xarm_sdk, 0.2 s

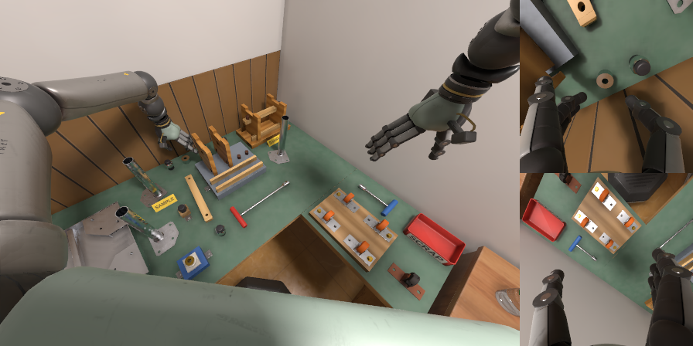R 479 -317 345, 0 0 -100, 0 100 0, 126, tips 0 -75 145, 23 74 147, 0 74 147, -23 74 147. L 659 445 102, 11 2 -99, -15 99 1, 58, tips 0 38 144, 23 -83 144, 0 -37 146, -23 -50 149. Base. Camera 130 9 658, 61 7 -79, 11 -99 0
right.set_servo_cartesian([479.4, -316.6, 344.7, -180.0, -0.1, 180.0])
right.set_gripper_position(850)
right.move_thumb(0.0, -75.3, 145.1)
right.move_index(23.0, 73.7, 146.7)
right.move_middle(0.0, 73.7, 146.7)
right.move_ring(-23.0, 73.7, 146.7)
left.set_servo_cartesian([658.6, 444.8, 102.3, 179.7, 6.7, -171.4])
left.set_gripper_position(389)
left.move_thumb(0.0, 38.4, 144.5)
left.move_index(23.0, -83.4, 143.6)
left.move_middle(0.0, -37.1, 146.4)
left.move_ring(-23.0, -49.6, 148.9)
base.move(0.0, 0.0, 0.0)

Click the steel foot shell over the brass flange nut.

right.set_servo_cartesian([479.2, -316.5, 344.8, -180.0, -0.1, 180.0])
right.move_index(23.0, 73.6, 146.8)
right.move_middle(0.0, 73.6, 146.8)
right.move_ring(-23.0, 73.6, 146.8)
left.set_servo_cartesian([667.0, 446.8, 79.2, 179.4, 7.1, -171.6])
left.set_gripper_position(393)
left.move_thumb(0.0, 38.6, 144.4)
left.move_index(23.0, -83.6, 143.6)
left.move_middle(0.0, -37.4, 146.4)
left.move_ring(-23.0, -46.6, 147.9)
